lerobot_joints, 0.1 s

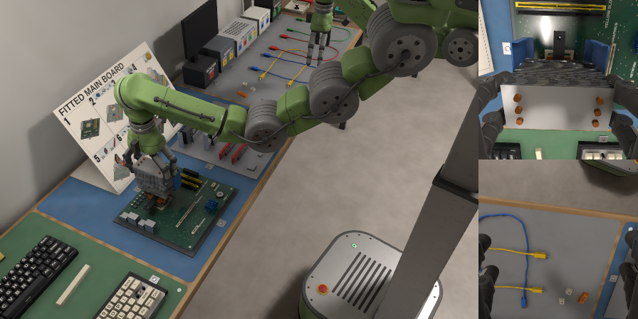R joints 6 -20 82 54 113 155 -2, 479 -235 184, 0 0 -100, -34 94 0, 126, tips 18 -74 147, 18 74 147, -18 74 147, -18 -74 147. L joints 33 40 2 70 122 145 101, 540 495 139, 0 0 -100, -98 -21 0, 88, tips 18 52 147, 18 -52 147, -18 -52 147, -18 52 147. Torso joints 763. Base. Camera -146 958 930, 46 -56 -69, -78 -63 -2
{"right_j1.pos": 5.6, "right_j2.pos": -20.1, "right_j3.pos": 81.9, "right_j4.pos": 53.8, "right_j5.pos": 113.4, "right_j6.pos": 155.4, "right_j7.pos": -2.2, "right_grip.pos": 100, "right_thumb_x.pos": 18.4, "right_thumb_y.pos": -73.8, "right_thumb_z.pos": 146.7, "right_index_x.pos": 18.4, "right_index_y.pos": 73.6, "right_index_z.pos": 146.7, "right_middle_x.pos": -18.4, "right_middle_y.pos": 73.6, "right_middle_z.pos": 146.7, "right_ring_x.pos": -18.4, "right_ring_y.pos": -73.6, "right_ring_z.pos": 146.7, "left_j1.pos": 33.0, "left_j2.pos": 39.9, "left_j3.pos": 1.8, "left_j4.pos": 70.0, "left_j5.pos": 122.3, "left_j6.pos": 145.0, "left_j7.pos": 101.2, "left_grip.pos": 70, "left_thumb_x.pos": 18.5, "left_thumb_y.pos": 52.3, "left_thumb_z.pos": 147.0, "left_index_x.pos": 18.4, "left_index_y.pos": -51.5, "left_index_z.pos": 146.8, "left_middle_x.pos": -18.4, "left_middle_y.pos": -52.0, "left_middle_z.pos": 146.9, "left_ring_x.pos": -18.4, "left_ring_y.pos": 51.6, "left_ring_z.pos": 146.5, "t1.pos": 762.7, "forward.pos": 0.0, "left.pos": 0.0, "turn_left.pos": 0.0}

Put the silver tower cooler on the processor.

{"right_j1.pos": 5.6, "right_j2.pos": -20.2, "right_j3.pos": 81.9, "right_j4.pos": 53.9, "right_j5.pos": 113.4, "right_j6.pos": 155.4, "right_j7.pos": -2.2, "right_grip.pos": 100, "right_thumb_x.pos": 18.4, "right_thumb_y.pos": -73.8, "right_thumb_z.pos": 146.7, "right_index_x.pos": 18.4, "right_index_y.pos": 73.6, "right_index_z.pos": 146.7, "right_middle_x.pos": -18.4, "right_middle_y.pos": 73.6, "right_middle_z.pos": 146.7, "right_ring_x.pos": -18.4, "right_ring_y.pos": -73.6, "right_ring_z.pos": 146.7, "left_j1.pos": 32.9, "left_j2.pos": 39.7, "left_j3.pos": 0.9, "left_j4.pos": 70.1, "left_j5.pos": 124.2, "left_j6.pos": 142.5, "left_j7.pos": 103.2, "left_grip.pos": 58, "left_thumb_x.pos": 18.4, "left_thumb_y.pos": 8.0, "left_thumb_z.pos": 138.3, "left_index_x.pos": 18.4, "left_index_y.pos": 15.4, "left_index_z.pos": 122.9, "left_middle_x.pos": -18.4, "left_middle_y.pos": 14.9, "left_middle_z.pos": 122.9, "left_ring_x.pos": -18.4, "left_ring_y.pos": -15.4, "left_ring_z.pos": 121.7, "t1.pos": 762.9, "forward.pos": 0.0, "left.pos": 0.0, "turn_left.pos": 0.0}
